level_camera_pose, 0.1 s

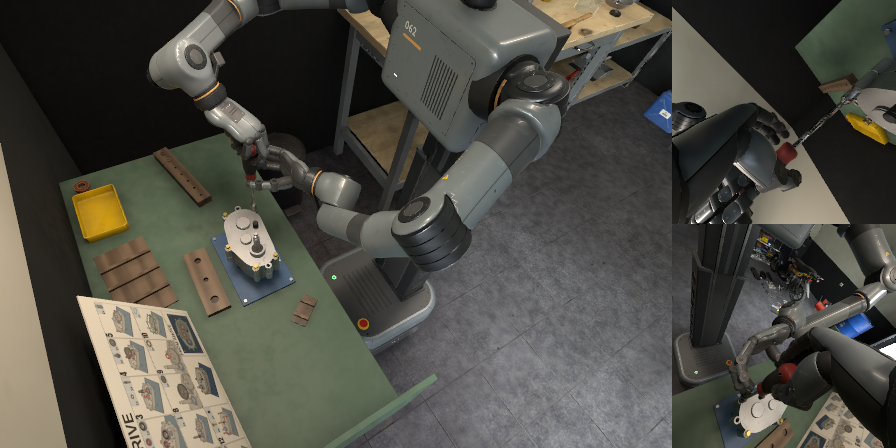R -126 656 632, 1 100 0, 91 0 -41, 24, tips 16 27 123, 25 67 124, 6 67 124, -14 42 57. L -123 723 631, -98 1 -17, 17 -14 -98, 52, tips 17 -12 123, 27 -81 125, 6 -81 124, -16 -81 121. Base. Camera 1807, 8 82 57, 99 -10 0
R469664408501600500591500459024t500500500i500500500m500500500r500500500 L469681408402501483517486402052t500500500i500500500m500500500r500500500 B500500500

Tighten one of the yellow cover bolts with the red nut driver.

R469664408501600500575500434006t505535485i499482494m500483493
